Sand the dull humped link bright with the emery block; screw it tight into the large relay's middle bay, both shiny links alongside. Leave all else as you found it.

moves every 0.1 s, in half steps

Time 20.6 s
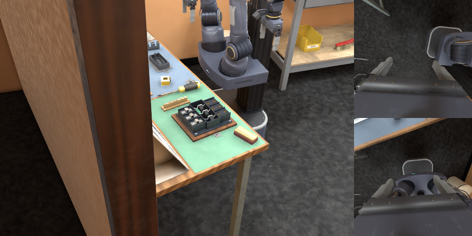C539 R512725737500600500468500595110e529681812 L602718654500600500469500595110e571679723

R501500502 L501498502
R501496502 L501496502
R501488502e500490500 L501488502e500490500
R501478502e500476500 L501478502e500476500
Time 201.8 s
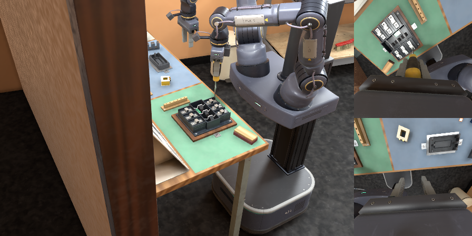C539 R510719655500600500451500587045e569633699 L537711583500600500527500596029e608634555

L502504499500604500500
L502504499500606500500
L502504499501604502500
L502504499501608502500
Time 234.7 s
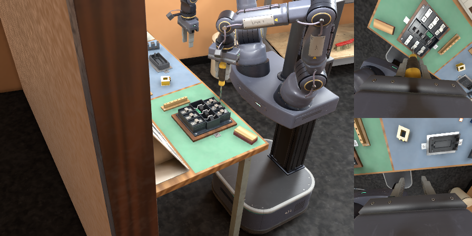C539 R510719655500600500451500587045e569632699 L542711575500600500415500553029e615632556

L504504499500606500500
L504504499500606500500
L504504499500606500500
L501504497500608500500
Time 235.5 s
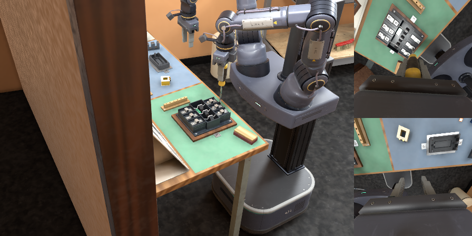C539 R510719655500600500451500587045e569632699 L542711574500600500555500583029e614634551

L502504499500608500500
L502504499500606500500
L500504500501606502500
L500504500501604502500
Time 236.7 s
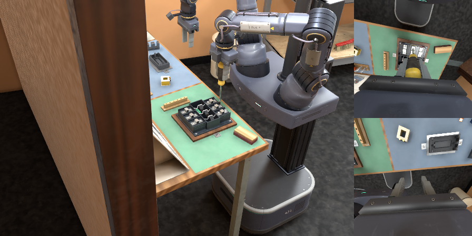C539 R510719655500600500451500587045e569633699 L542710574500600500561500421029e612639542

L504494500501418502500
L504498499501400502500
L502498499500398500500
L502498499500396500500
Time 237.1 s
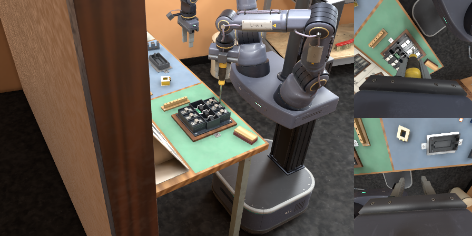C539 R510719655500600500451500587045e569633699 L542710574500600500599500484029e614637545

L504498499500398500500
L504498500500394500500
L503498501500396500500
L503498501500394500500
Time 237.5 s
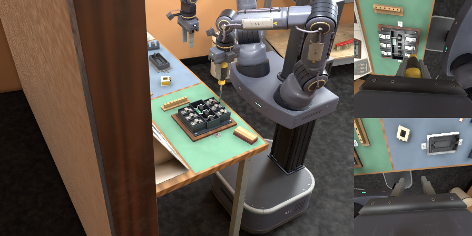C539 R510719655500600500451500587045e569633699 L542710574500600500581500559029e615635549

L504498499500394500500
L504500500500396500500
L503500501500396500500
L503498501500396500500
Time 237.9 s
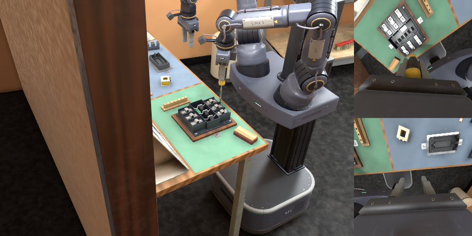C539 R510719655500600500451500587045e569633699 L542710574500600499514500599029e615633552

L503498501500394500500
L503498501500394500500
L503498501500398500500
L503498501501396502500
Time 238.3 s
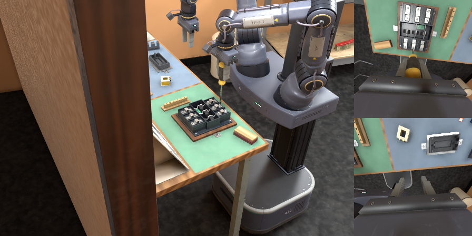C539 R510719655500600500451500587045e569633699 L542710574501600500439500579029e615632555

L501498502501394502500
L501498502500396500500
L501498502500396500500
L503498501500396500500
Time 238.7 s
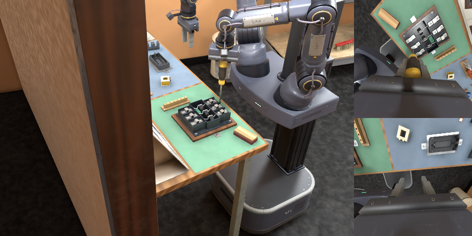C539 R510719655500600500451500587045e569633699 L542710575500600500401500511029e616631558

L502498499500396500500
L500500500500396500500
L500500500500406500500
L502498499498440501500
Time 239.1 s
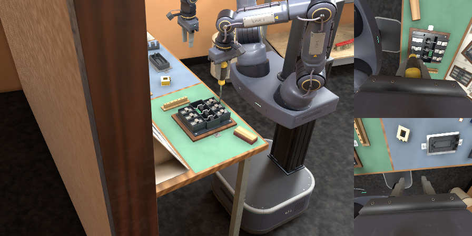C539 R510719655500600500451500587045e569633699 L542710575500600501418501442029e616630560

hold
L503498501500498500500
hold
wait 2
L503500501
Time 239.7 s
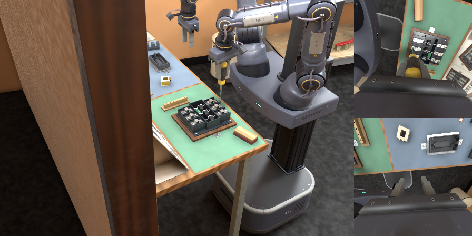C539 R510719655500600500451500587045e569633699 L542710575500600500421500439029e616630561

L503506501
L503512501500506500500e494502491
L503508501500542500500
L504504500502584499500
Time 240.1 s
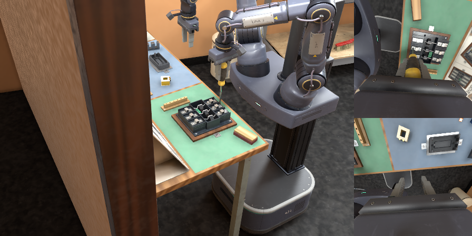C539 R510719655500600500451500587045e569632699 L542711575500600500413500450029e615631559

L504504500502602499500
L504504500500604500500
L504504500500606500500
L504504499502606499500
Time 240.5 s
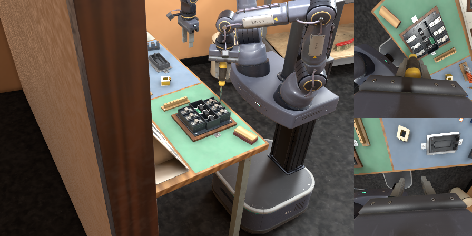C539 R510719656500600500451500587045e569632699 L542711575500600500403500526029e615631557

L503504497502606499500
L504504499500606500500
L504504499500604500500
L504504499500606500500
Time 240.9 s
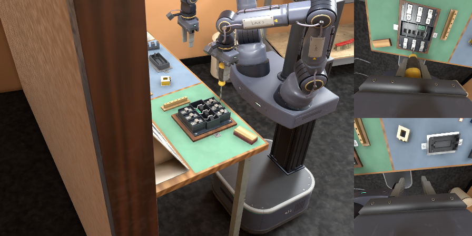C539 R510719656500600500451500587045e569632699 L542711575500600500451500587029e615632554

L501504497500606500500
L501504497500606500500
L501504497500606500500
L502504499500606500500
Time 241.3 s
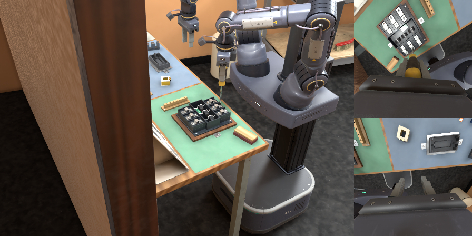C539 R510719655500600500451500587045e569632699 L542711574501600500528500596029e615634551

L502504499500606500500
L502504499501604502500
L500504500501606502500
L500504500500608500500
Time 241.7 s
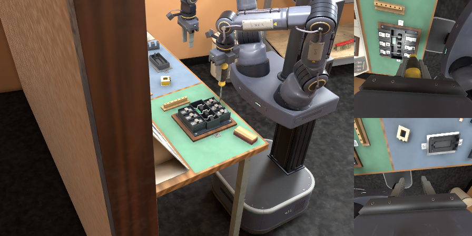C539 R510719655500600500451500587045e569632699 L542711574500600500589500546029e614635548

L500504500500604500500e493512477
L501504502501606502500
L501504502501606502500
L501504502500606500500
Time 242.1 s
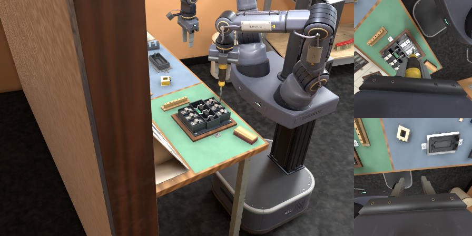C539 R510719655500600500451500587045e569632699 L542711574500600499595500470029e613637544

L501504502502608499500
L503504501503600501500
L503498501503562501500
L503490501502516499500
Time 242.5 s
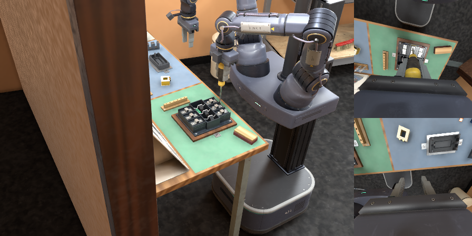C539 R510719655500600500451500587045e569632699 L542711574500600500557500418029e612639541

L503490501500460500500
L503494501500416500500
L503498501500398500500
L502498499500396500500
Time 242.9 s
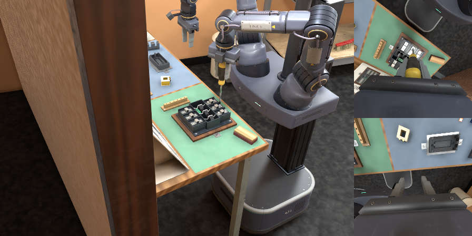C539 R510719655500600500451500587045e569632699 L542710574500600500590500457029e613637544

L504498499500398500500
L504498499498396501500
L504500499498398501500
L503498501500398500500
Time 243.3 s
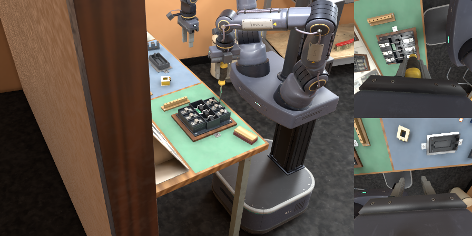C539 R510719655500600500451500587045e569632699 L542710574500600499594501534029e614635548

L503498501500396500500
L503498501500396500500
L504498500500396500500
L504498500500396500500
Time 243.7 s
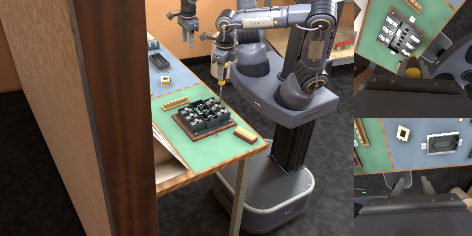C539 R510719655500600500451500587045e569632699 L542710574500600499542500591029e615634551

L503498501500396500500
L503498501500396500500
L503498501500396500500
L503500501501398502500
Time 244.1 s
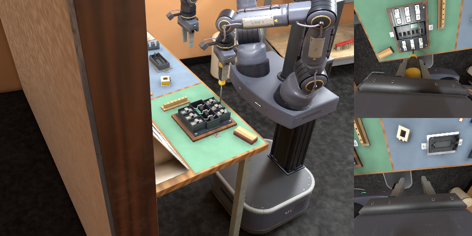C539 R510719655500600500451500587045e569632699 L542710574501600500465501593029e615632554

L501500502501396502500
L501498502500394500500
L501498502500394500500
L503498501500398500500e500498506
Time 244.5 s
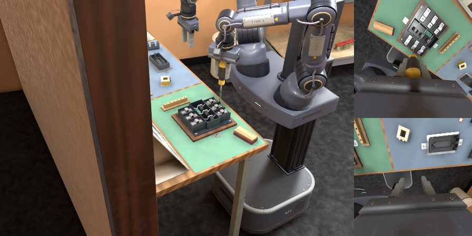C539 R510719655500600500451500587045e569632699 L542710575500600500408500539029e616631557

L503498501500398500500
L500498500500396500500
L500498500500398500500
L503498501500404500500
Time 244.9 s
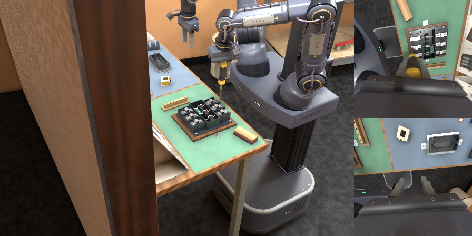C539 R510719655500600500451500587045e569632699 L542710575500600501407501463029e616631559

L503498501498438501500
L502498499498480501500
L502500499
hold
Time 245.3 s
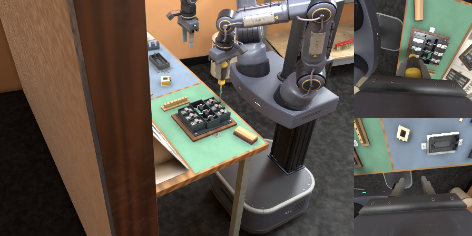C539 R510719655500600500451500587045e569632699 L542710575500600500421500439029e616630560

hold
L503506501
L503512501500506500500
L502508499500544500500
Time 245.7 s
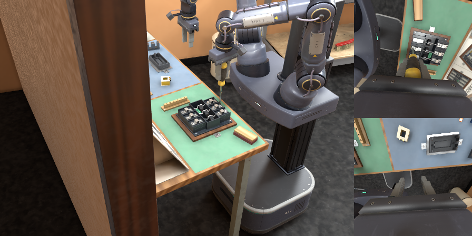C539 R510719655500600500451500587045e569632699 L542711575500600500417500444029e616630560

L504504499502584499500
L504504499502602499500
L504504500500604500500
L504504500500604500500
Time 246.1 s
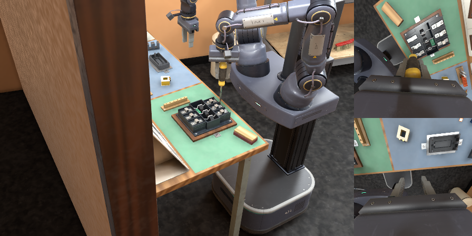C539 R510719655500600500451500587045e569632699 L542711575500600500401500516029e615631558

L504504499500606500500
L504504499500606500500
L504504499500604500500
L504504499500606500500
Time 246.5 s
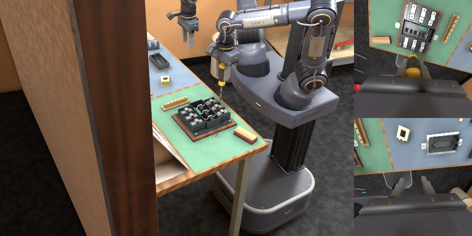C539 R510719656500600500451500587045e569632699 L542711575500600500443500582029e615632555

L501504497500606500500
L501504497500606500500
L501504497500606500500
L502504499500606500500e496510480
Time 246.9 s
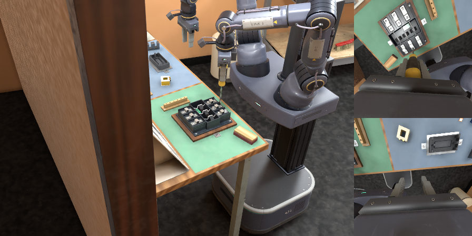C539 R510719656500600500451500587045e569632699 L542711574501600500518500598029e615633552

L502504499501606502500
L502504499501608502500
L500504500500606500500
L500504500500606500500
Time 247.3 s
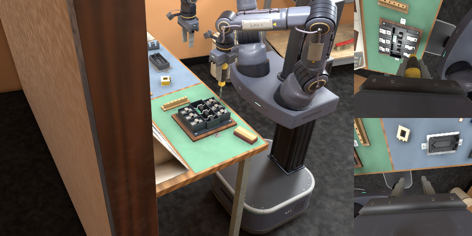C539 R510719655500600500451500587045e569633699 L542711574500600499583500555029e614635549

L500504500501606502500
L501504502501606502500
L501504502500606500500
L501504502500606500500
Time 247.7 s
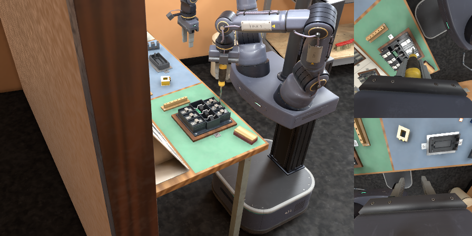C539 R510719655500600500451500587045e569633699 L542711574500600499598500479029e613637545

L501504502503606501500
L503504501503606501500
L503504501502598499500e492516475
L503498501502560499500
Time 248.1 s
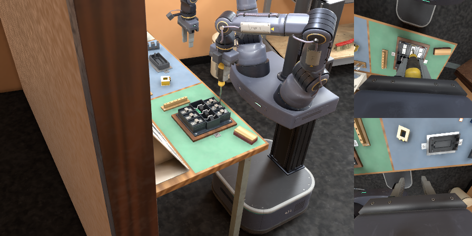C539 R510719655500600500451500587045e569633699 L542711574500600500559500419029e612639541

L503490501502514499500
L503490501500460500500
L503494501500418500500
L503498501500400500500
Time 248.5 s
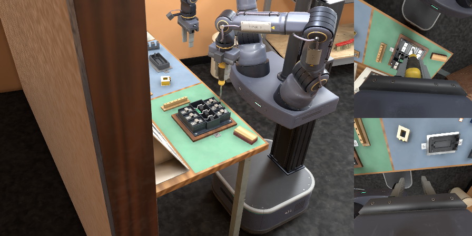C539 R510719655500600500451500587045e569633699 L542710574500600500585500448029e612638543

L504498499500396500500
L504498499500398500500
L502498499498396501500
L503498501500394500500
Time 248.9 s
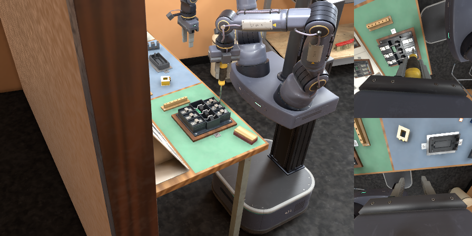C539 R510719655500600500451500587045e569633699 L542710574500600500597500524029e614636547

L504498500500396500500
L504498500500396500500
L503498501500394500500
L503500501500396500500
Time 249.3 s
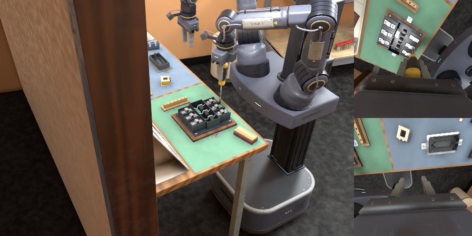C539 R510719655500600500451500587045e569633699 L542710574500600500551500586029e615634550

L503500501500396500500
L503498501500396500500
L503498501500396500500
L503498501500396500500
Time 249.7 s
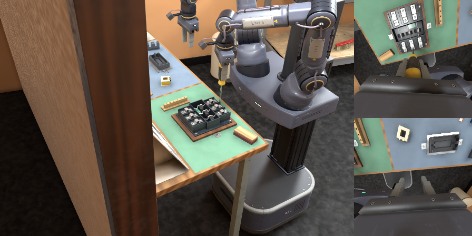C539 R510719655500600500451500587045e569633699 L542710574501600500473500596029e615633553

L503498501500398500500
L503498501500398500500
L501498502498396501500
L501498502498396501500
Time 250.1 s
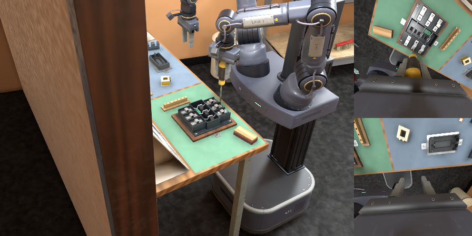C539 R510719655500600500451500587045e569633699 L542710575501600500413501549029e615632556

L501498502500396500500
L503498501501396502500
L502500499501396502500
L502498499500394500500e500498504
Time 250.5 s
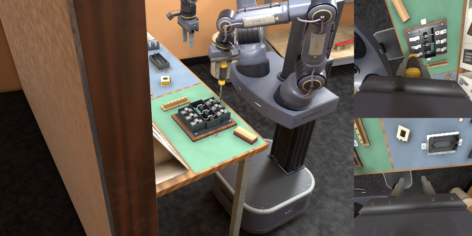C539 R510719655500600500451500587045e569633699 L542710575500600501404500471029e616631559

L500498500500404500500
L500500500500442500500
L503498501500480500500
hold
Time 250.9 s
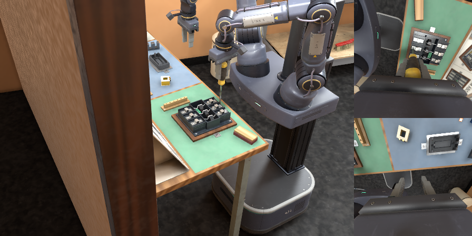C539 R510719656500600500451500587045e569633699 L542710575500600501421501439029e616631559

hold
L502506499
L502514499500506500500
L504510499500544500500
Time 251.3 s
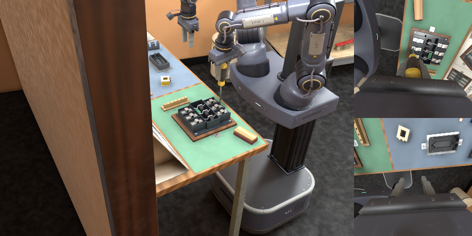C539 R510719655500600500451500587045e569632699 L542711575500600500417501445029e615631559

L504504500500584500500
L504504500500600500500
L504504499500606500500
L504504499500606500500
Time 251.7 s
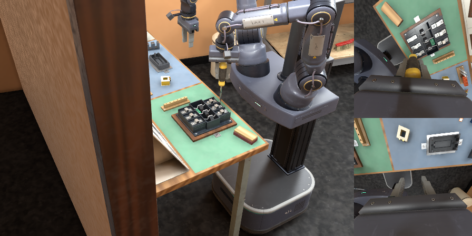C539 R510719656500600500451500587045e569632699 L542711575501600500401500517029e615631557

L504504499500604500500
L504504499500606500500
L503504497500606500500
L503504497500604500500
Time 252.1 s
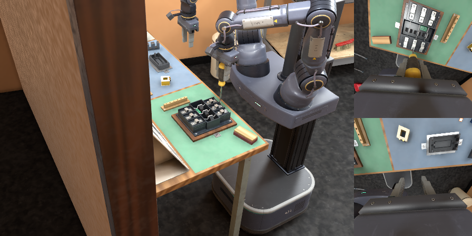C539 R510719656500600500451500587045e569632699 L542711575501600500443500582029e615632555

L503504497500606500500
L502504499499604503500
L502504499499604503500
L499504498500604500500
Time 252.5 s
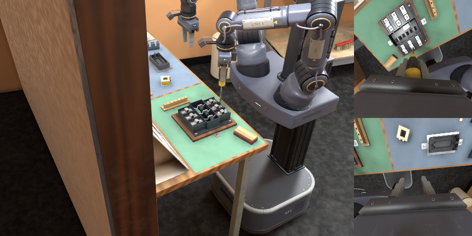C539 R510719655500600500451500587045e569632699 L543711574500600500518500598029e615633552

L499504498500606500500
L500504500501608502500
L502504499501604502500
L500504500501604502500e496510478
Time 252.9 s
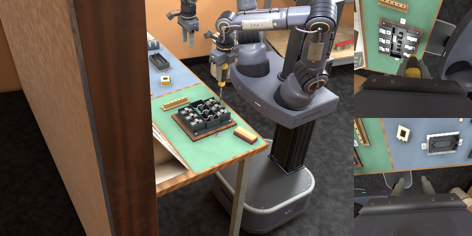C539 R510719655500600500451500587045e569632699 L542711574500600499583500555029e614635549

L500504500501604502500
L500504500503606501500
L501504502500606500500
L501504504500606500500
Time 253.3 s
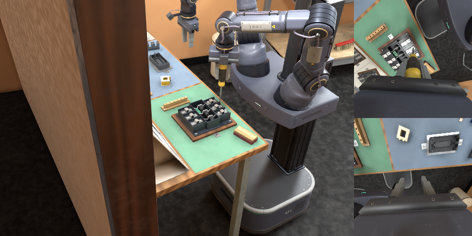C539 R510719655500600500451500587045e569632699 L542711574500600499598500479029e613637545

L501504502502606499500
L503504501502606499500
L503504503503600501500
L503498503502560499500
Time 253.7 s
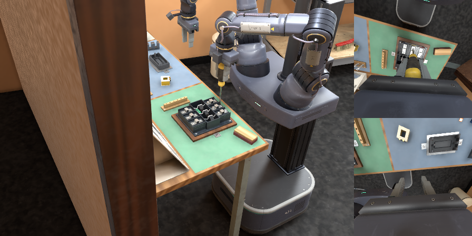C539 R510719655500600500451500587045e569632699 L542711574499600499559500419029e612639541

L503490501502514499500
L503490501502460499500
L502494499500418500500
L502498499500402500500
